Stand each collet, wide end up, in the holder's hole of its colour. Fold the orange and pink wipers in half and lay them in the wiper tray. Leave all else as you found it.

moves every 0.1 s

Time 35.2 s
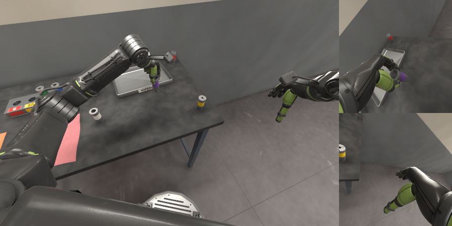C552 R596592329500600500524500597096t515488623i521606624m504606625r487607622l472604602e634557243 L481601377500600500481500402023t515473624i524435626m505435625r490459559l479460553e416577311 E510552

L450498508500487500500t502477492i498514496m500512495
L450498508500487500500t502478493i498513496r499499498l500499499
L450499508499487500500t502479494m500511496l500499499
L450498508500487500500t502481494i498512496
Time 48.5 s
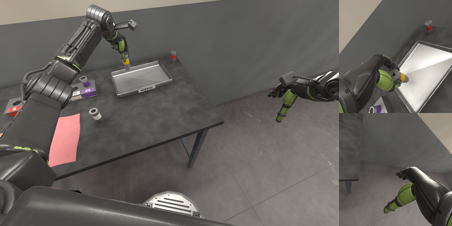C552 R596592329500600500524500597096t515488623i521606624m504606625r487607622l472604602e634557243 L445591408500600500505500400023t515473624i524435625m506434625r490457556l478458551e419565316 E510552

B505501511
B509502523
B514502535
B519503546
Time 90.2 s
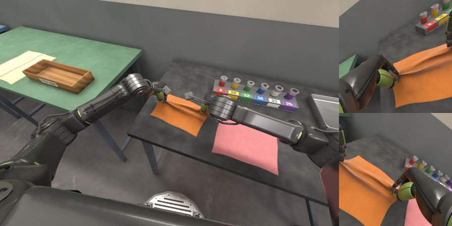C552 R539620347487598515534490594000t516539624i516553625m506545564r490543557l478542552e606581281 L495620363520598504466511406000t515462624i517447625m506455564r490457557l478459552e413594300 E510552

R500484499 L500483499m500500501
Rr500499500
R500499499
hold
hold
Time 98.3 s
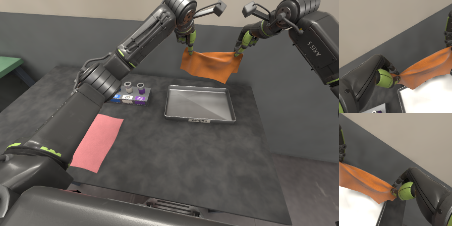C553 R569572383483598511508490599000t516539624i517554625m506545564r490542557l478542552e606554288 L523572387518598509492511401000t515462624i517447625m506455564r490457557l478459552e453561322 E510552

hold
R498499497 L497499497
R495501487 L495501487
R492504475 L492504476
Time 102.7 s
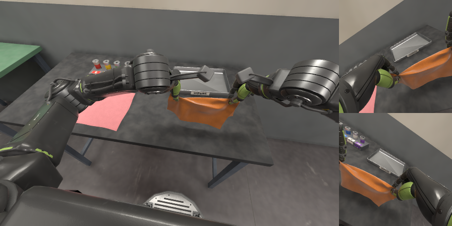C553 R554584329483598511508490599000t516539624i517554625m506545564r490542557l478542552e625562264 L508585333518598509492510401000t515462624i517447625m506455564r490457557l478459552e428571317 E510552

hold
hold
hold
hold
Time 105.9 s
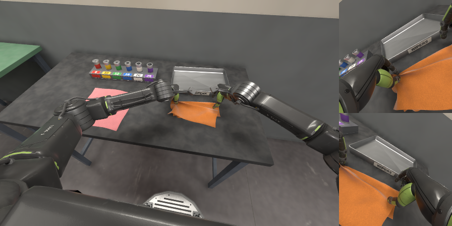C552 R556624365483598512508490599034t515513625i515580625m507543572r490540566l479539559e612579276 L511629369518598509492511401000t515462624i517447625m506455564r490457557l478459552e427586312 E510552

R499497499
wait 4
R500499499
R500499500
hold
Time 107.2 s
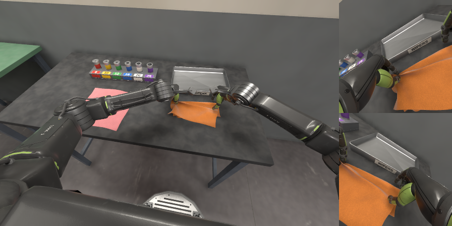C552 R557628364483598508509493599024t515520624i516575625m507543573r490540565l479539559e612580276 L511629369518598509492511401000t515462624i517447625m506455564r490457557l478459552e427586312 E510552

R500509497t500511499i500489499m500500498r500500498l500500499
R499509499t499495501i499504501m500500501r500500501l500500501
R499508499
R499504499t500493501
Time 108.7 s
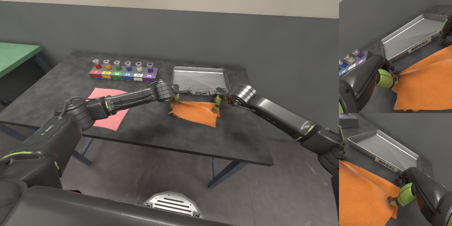C552 R557631366483598507508494599032t515513625i515578625m506543574r490540566l478539559e611581277 L511629369518598509492511401000t515462624i517447625m506455564r490457557l478459552e427586312 E510552

R500503502t500497500
R500503502t500499500
R500503503t499501500
R500503503t499499500i500499500
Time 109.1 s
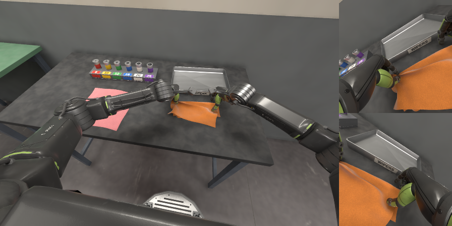C552 R557631367483598507508494599037t515508625i515578625m506543574r490540566l478539559e610581278 L511629369518598509492511401000t515462624i517447625m506455564r490457557l478459552e428586312 E510552

R500503504t500509500i500497500
R501503504t500507500i501494500
R501503503t501519498i502485497m500500497r500500498l501500498
R501503503t500501500i500497500m500501500r500500501l501500500
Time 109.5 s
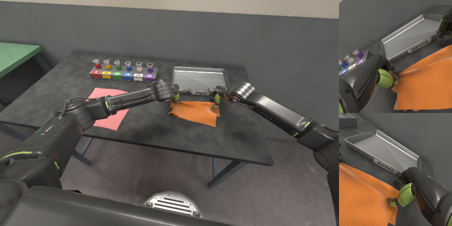C552 R557631369483598507508495600028t516513624i516567624m506543573r490540565l479539559e609581279 L511629369518598509492511401000t515462624i517447625m506455564r490457557l478459552e428586312 E510552

R501502503502500499500t500512499i501490498m500500499r500500499l501500499
R500502503503500499500t499500500i499500501m500500502r500500501l500500501
R500502503t499507500i500498500m500500501
R501502502502501500500t500518498i501490498m500500499r500501498l500500499
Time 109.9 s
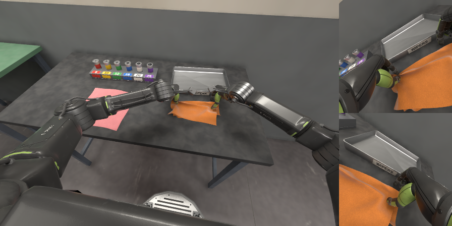C552 R557631370483598509508493599028t516511624i516566625m506543574r490540566l479539559e608581279 L511629369518598509492511401000t515462624i517447625m506455564r490457557l478459552e428586312 E510552

R501502502503500500500t499503500i499497501m500500501r500500501l500500501
R500502502503500499500t499504500i500495501m500500501r500500501
R500501501t500515497i501490497m500500499r500500499l500500499
R500501500t498506500i500496500m499500500r500500501l500499500
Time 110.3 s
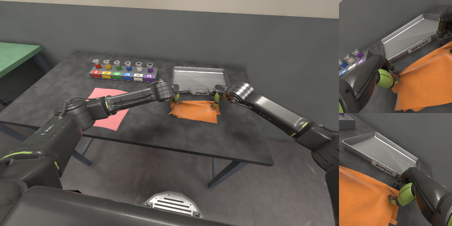C552 R557631371484598511508490599011t516523623i517554623m506544573r490540565l479539559e608581279 L511629369518598509492511401000t515462624i517447625m506455564r490457557l478459552e428586312 E510552

R501501500501500500500t499512500i500499501r500500501
R500499500t499508501m500500501r500500501l500500501
R500499499t499510501
Rt500506499i501493498
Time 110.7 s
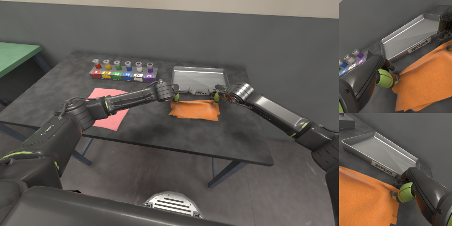C552 R557631371484598512508490599003t515532625i516557626m506543574r490540566l478539560e608581279 L511629369518598509492511401000t515462624i517447625m506455564r490457557l478459552e427586312 E510552

Rt502518493i504477491m500500498r500500498l501500498
Rt503529486i506466483m500500497r500500497
Rt502524489i505475487m500500497l501501497
Rt502524490i504478488m500500497r500500497
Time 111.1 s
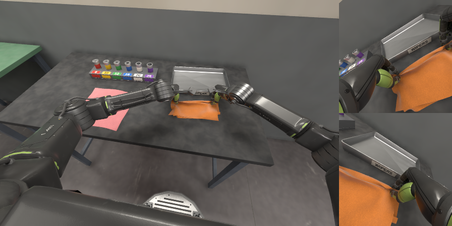C552 R557631371484598512508490599000t516534624i517548624m506543571r490540563l479540557e608582278 L511629369518598509492511401000t515462624i517447625m506455564r490457557l478459552e427586312 E510552

Rt502523491i504480490m500500497r500500497l501500497
Rt501519493i503483492m500500497r500500497l500500498
Rt500516495i502486494m500500497
R500497498t500513496i501491496m500500499r500501500
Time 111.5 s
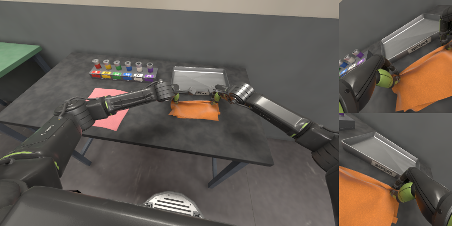C552 R557631371484598512508490599000t516534624i518548624m506544567r490540560l479540555e608581278 L511629369518598509492511401000t515462624i517447625m506455564r490457557l478459552e427586312 E510552

R499495496t499506499i499503500m500500504r500500502l500500502
R499493495498500500500t499492500i497519501m500500506r500499503l500499504
R499491494496500500500t499499500i498512501m500500506r500498503
R499491493497500500500t499486501i498522501m500500502r500500502
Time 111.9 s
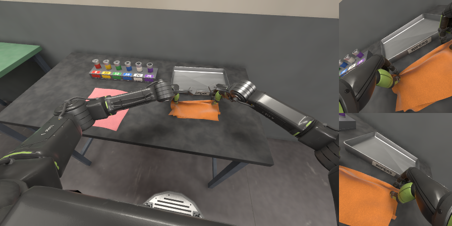C552 R557628369484598508508493599006t515531624i515561625m506543573r491539564l479539558e609580279 L511629369518598509492511401000t515462624i517447625m506455564r490457557l478459552e427586312 E510552

R499494492i499513500m500500501r500500502l500500502
R499500494t500491500
R500506497i500502500m500500501r500501501
R499507499r500501501
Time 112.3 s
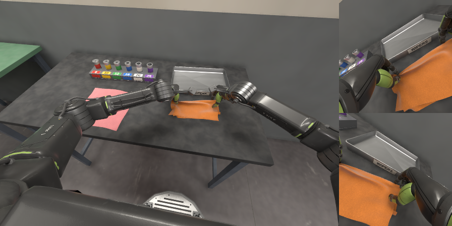C552 R557630367484598508509494599022t515522624i515573625m506543574r491540565l478539560e610580278 L511629369518598509492511401000t515462624i517447625m506455564r490457557l478459552e427586312 E510552

R499506499
R499505499
R499504499
hold
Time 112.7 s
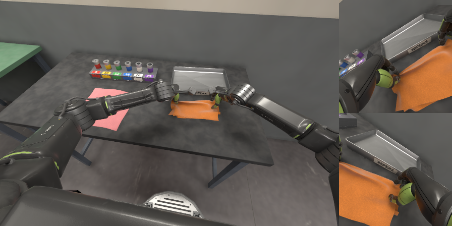C552 R557631368484598508508493599022t514521624i515573626m506543574r491540566l478539560e610581278 L511629369518598509492511401000t515462624i517447625m506455564r490457557l478459552e427586312 E510552

hold
Rt501500501
R500502499
hold
R500503500
R500503501t501500500
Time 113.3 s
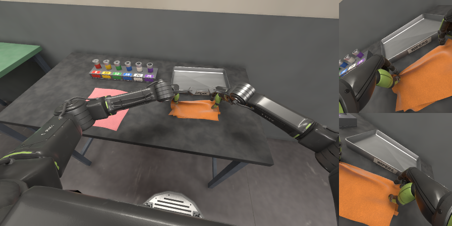C552 R557631368483598508508494599022t515521625i515573626m506543574r491540566l478539560e609581278 L511629369518598509492511401000t515462624i517447625m506455564r490457557l478459552e427586312 E510552

R499503501
R499503502500500500500
R500503502
R500503502t501507500i500496500
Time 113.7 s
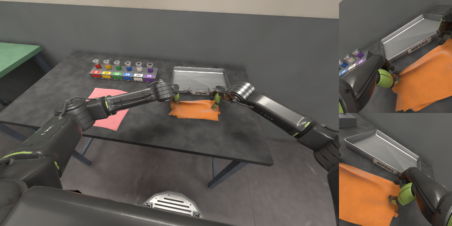C552 R557631369483598507508494599025t515518625i515573626m506543574r491540566l478539560e609581279 L511629369518598509492511401000t515462624i517447625m506455564r490457557l478459552e428586312 E510552

R500503503t501514498i501488498m500500499r500500499l501500499
R500503503502500500500t502529492i503475492m500500497r500500497l501500497
R500503502t504541484i506465484
R500501502t503534485i505471486m500500497r500500497l501500497
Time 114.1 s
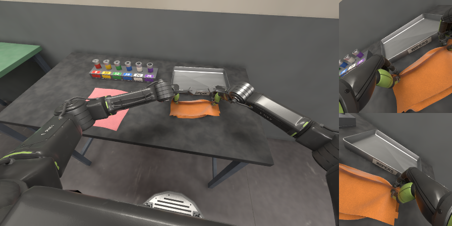C552 R557632370483598508508493599000t516538620i517553620m506543572r491540564l479539558e608581279 L511629369518598509492510401000t515462624i517447625m506455564r490457557l478459552e428586312 E510552

R499498502502500500500t503524489i504479490m500500497r499500497l501500497
Rt503525488i504478489m500500497
R499498500502500499500t503527487i504476487m500500497r500500497l500500498
R500498501502500499500t503528486i505475486m500500497r500501497l500500498
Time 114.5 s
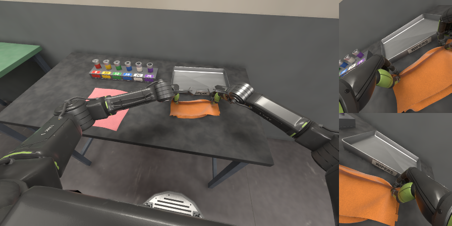C552 R557632371484598510508491599000t516539621i517553622m507543568r490540560l479539555e608581279 L511629369518598509492511401000t515462624i517447625m506455564r490457557l478459552e427586312 E510552

Rt503529486i505474486m500500497l500500498
R500498500i505473485m500500497r500501498l500501498
Rt504530485i506472485m500500497r500501498
R500497500t504531484i506472484m500501498l500501499
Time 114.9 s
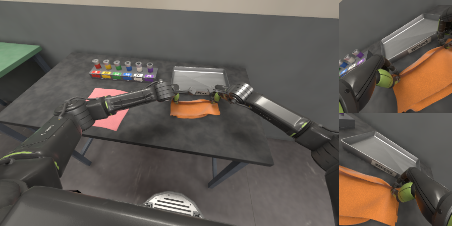C552 R557632371484598511508490599000t516538622i517553623m507544565r490541558l479540552e608581279 L511629369518598509492511401000t515462624i517447625m506455564r490457557l478459552e427586312 E510552

Rm500501498r499501499l500501499
Rt504530485i506473485r499501499
R499499499t503528487i505474487l500501499
Rt503527488i505476488r500501499
Rt503527488
Rt502523491i504480491
R500498499t501517494i502486494
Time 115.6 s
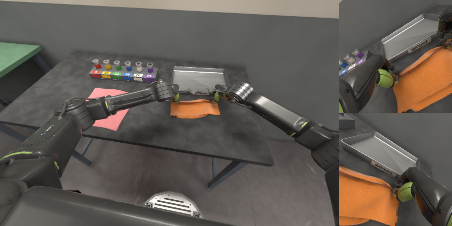C552 R557631372484598511508490599000t516538623i517553624m507545563r490543556l478541551e608581279 L511629369518598509492511401000t515462624i517447625m506455564r490457557l478459552e427586312 E510552

Rt501514495i502488495 L500498499
R500497499t501513496i502490496 L500497499
Rt500511497i501492497
R499497499t500510498i501493498 L499497499
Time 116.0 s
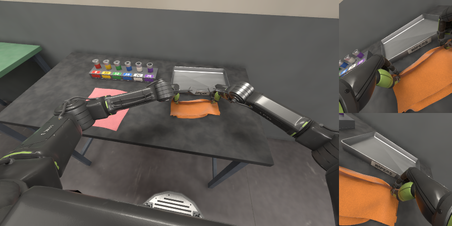C552 R557631372484598511508490599000t516538624i517553624m507545563r490543556l478541551e608581279 L511629369518598509492511401000t515462624i517447625m506455564r490457557l478459552e427585312 E510552

R499497499t500509497i501494498 L499497500
R499493499t500508497 L499492502
R500488499 L500487505
R500480499501500500500t500508498i501494498 L501481508
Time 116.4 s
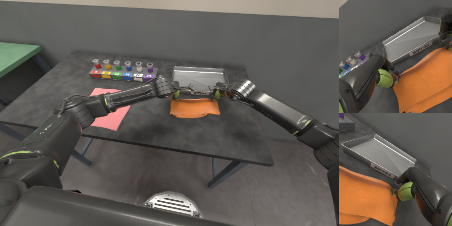C552 R557627372484598511508490599000t516538624i517553624m507545563r490543556l478541551e609580279 L511625370518598509492511401000t515462624i517447625m506455564r490457557l478459552e428584313 E510552

R499475499t500507498 L501478510
R499473499 L500478510
R499475499m500500501r500500501l500500501 L499482509e504488506
R500484499 L500488505
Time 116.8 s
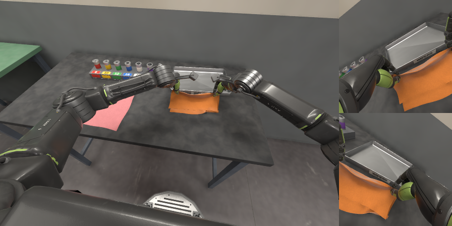C552 R557617372484598512508489599000t516538624i516553625m507545563r490543556l478541551e610575280 L511616375518598509492511401000t515462624i517447625m506455564r490457557l478459552e429579315 E510552

L500495501
Rl501500500
hold
Ri501495499
R499497499 L499498499
R499488499i501495498 L499488499
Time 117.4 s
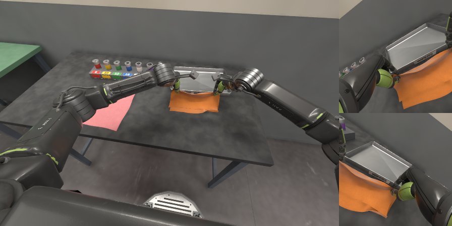C552 R557616372484598512508489599000t516538624i517554625m507545564r490543557l478541552e610575280 L511616375518598509492511401000t515462624i517447625m506455564r490457557l478459552e429579315 E510552

R499476499i501494498 L499476499
R499466498t500507498 L500467498
R500462499 L500461499
R503461503 L503461503e508479508
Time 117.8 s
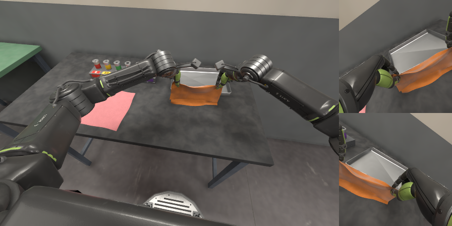C552 R557603372484598512508489599000t516538624i517553625m507545564r490543557l478541552e611569281 L511603375518598509492511401000t515462624i517447625m506455564r490457557l478459552e430573317 E510552

R508463509 L508464508e515478509
R515472517 L515472516e522482508
R521482523 L521481523
R521489524 L521489523
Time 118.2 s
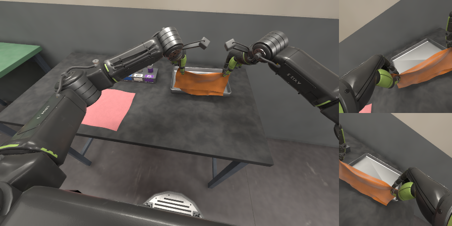C552 R564591379484598512508490599000t516538624i517553625m507545564r490543557l478541552e609562285 L518591383518598509492510401000t515462624i517447625m506455564r490457557l478459552e439565321 E510552

R518493519 L518494518
R510496510 L510496510
hold
hold
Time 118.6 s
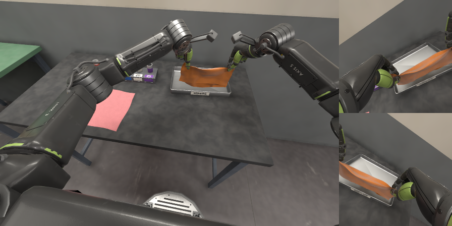C553 R568590384483598512508490599000t516538624i517553625m507545564r490543557l478541552e607561286 L523590388518598509492510401000t515462624i517447625m506455564r490457557l478459552e446563322 E510552

hold
hold
L499500499500499500500
hold
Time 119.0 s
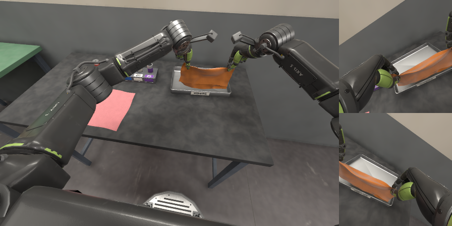C553 R568590385484598512508489599000t516538624i517553625m507545564r490543557l478541552e607561286 L522590388518598509493511401000t515462624i517447625m506455564r490457557l478459552e446563322 E510552

B501500500
R499498499 B507500500
B517501500
B527502501
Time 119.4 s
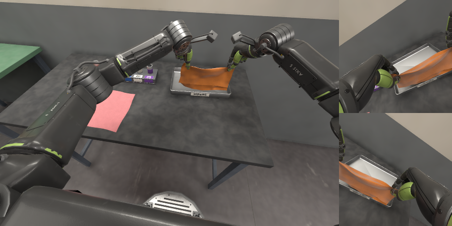C552 R569589386484598512508489599000t516538624i517553625m507545564r490543557l478541552e607561289 L523589389518598510493511401000t515462624i517447625m506455564r490457557l478459552e446563324 E510552

B535502501
L499501503 B542502501
B546503501
B546503501
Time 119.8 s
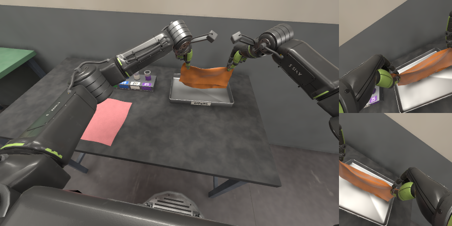C553 R568590385484598512508490599000t516538624i517553625m507545564r490543557l478541552e607561287 L523590389518598509493510401000t515462624i517447625m506455564r490457557l478459552e446563322 E510552

B545502501
B541502501
B535502500
B527502500
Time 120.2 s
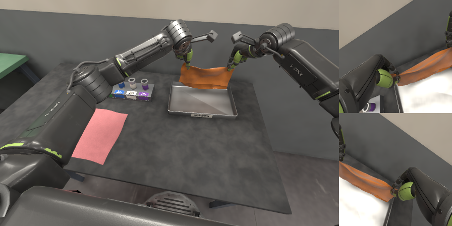C553 R568590384484598512508490599000t516538624i517553625m507545564r490543557l478541552e607561285 L522590387518598509493511401000t515462624i517447625m506455564r490457557l478459552e446563321 E510552

B518501500
B508500500
hold
hold
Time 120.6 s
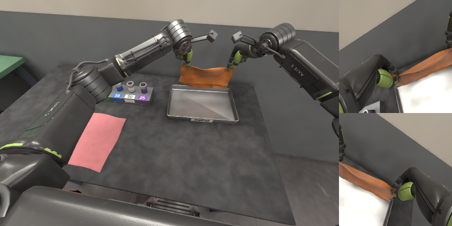C553 R568590384484598512508489599000t516538624i517553625m507545564r490543557l478541552e608561285 L522590387518598509493511401000t515462624i517447625m506455564r490457557l478459552e445563321 E510552

hold
hold
hold
hold
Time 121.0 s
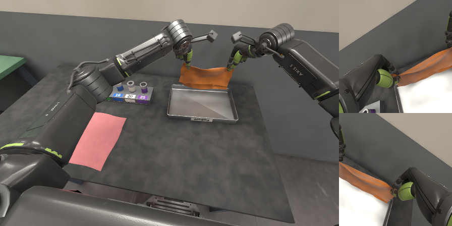C553 R568590385484598512508489599000t516538624i517553625m507545564r490543557l478541552e607561287 L523590388518598509493511401000t515462624i517447625m506455564r490457557l478459552e446563322 E510552

hold
hold
hold
hold
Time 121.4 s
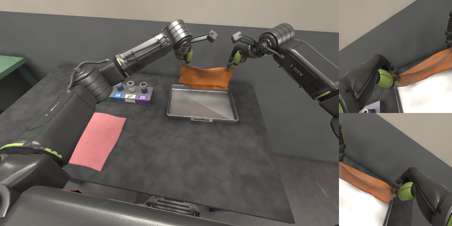C552 R568590385484598512508489599000t516538624i517553625m507545564r490543557l478541552e607561287 L523590388518598509493511401000t515462624i517447625m506455564r490457557l478459552e446563322 E510552

hold
hold
hold
hold
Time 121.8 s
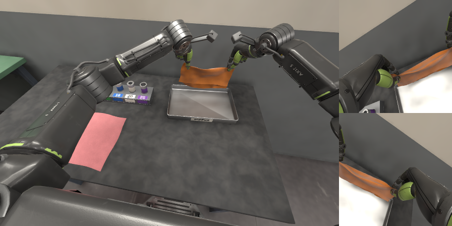C553 R568590385484598512508489599000t516538624i517553625m507545564r490543557l478541552e607561286 L522590388518598509493511401000t515462624i517447625m506455564r490457557l478459552e446563322 E510552

hold
hold
hold
hold
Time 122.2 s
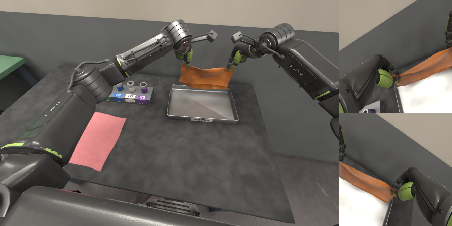C553 R568590385484598512508489599000t516538624i517553625m507545564r490543557l478541552e607561286 L523590388518598509493511401000t515462624i517447625m506455564r490457557l478459552e446563322 E510552

hold
hold
hold
hold
